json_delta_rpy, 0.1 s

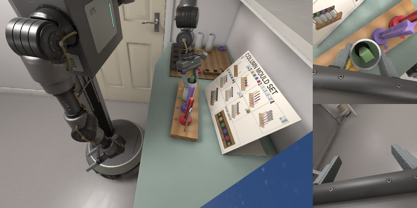R 14 -326 587, -71 -60 -37, -47 79 -39, 110. L 521 2 1004, 29 -30 -91, -72 -69 -1, 55. Base. Camera 447 -599 1487, -11 66 -74, 98 18 2

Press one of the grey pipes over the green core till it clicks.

{"left": {"position": {"x": 0.5, "y": -0.4, "z": 10.4}, "rotation": {"roll": -0.1, "pitch": -0.1, "yaw": 0.1}, "grip": 0.41}}
